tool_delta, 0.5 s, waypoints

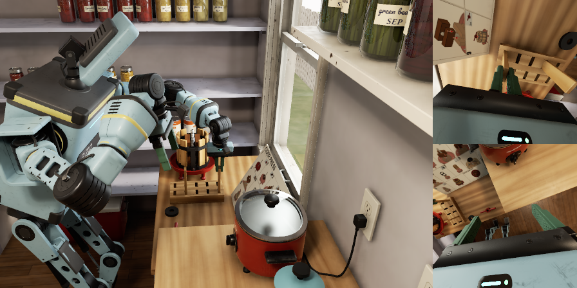R -125 514 923, 26 97 -2, -8 0 -100, 110. L 22 844 1401, 0 100 -1, -100 -1 -9, 10. Base. Camera 1004, 0 46 89, 100 -1 0

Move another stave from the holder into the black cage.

R500500500 L500500476500500500490 B500500500
